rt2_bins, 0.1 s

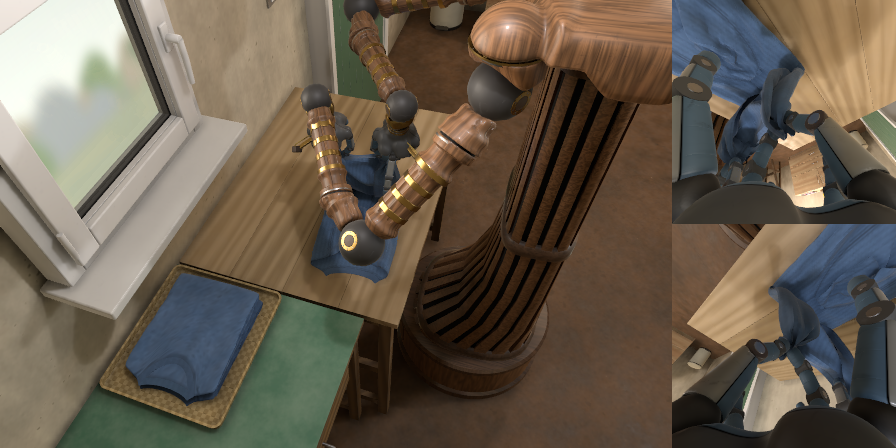R 349 33 1032, 13 -30 -94, 99 12 10, 1, tips 0 -1 177, 116 0 177, 0 20 177, -115 0 177. L 519 54 1031, -6 -31 -95, 100 6 -8, 1, tips 0 8 179, 116 0 177, 0 -12 179, -116 0 177. Base. Camera 98 1173 2135, 24 -59 -77, -95 -31 -6

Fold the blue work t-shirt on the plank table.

0 127 137 125 125 128 128 255 128 128 128 128 128 128 128 128 128 128 128 128 127 138 125 125 128 128 255 128 128 128 128 128 128 128 128 128 128 128 128 128 128 128
